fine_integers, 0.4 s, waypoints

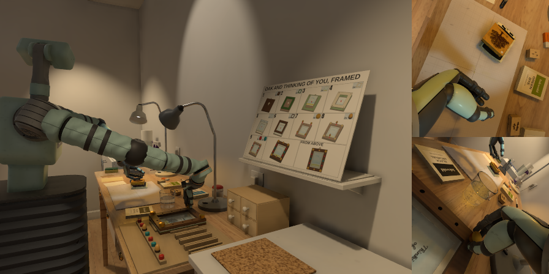R 585 -131 47, 0 0 -100, -5 100 0, 18, tips 12 22 105, 18 53 106, 4 51 106. L 446 242 112, 90 -15 -42, 33 -41 85, 13, tips 10 -16 105, 17 -43 105, 3 -42 105. Base. Camera 198 -1168 445, 41 91 -9, 91 -41 -1
58455,-13116,4726,779,-31369,52,1781,1248,2158,10509,1809,5273,10613,352,5125,10626,44628,24167,11240,18932,10938,10811,1346,999,-1631,10504,1725,-4311,10547,272,-4162,10481,0,0,0

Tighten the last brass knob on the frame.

58465,-13150,4683,776,-31373,65,20,1464,4188,9889,1686,4096,10168,351,4754,10330,44675,24169,11212,18936,10938,10812,1315,1004,-1609,10504,1722,-4240,10516,312,-4102,10460,-1,5,-2
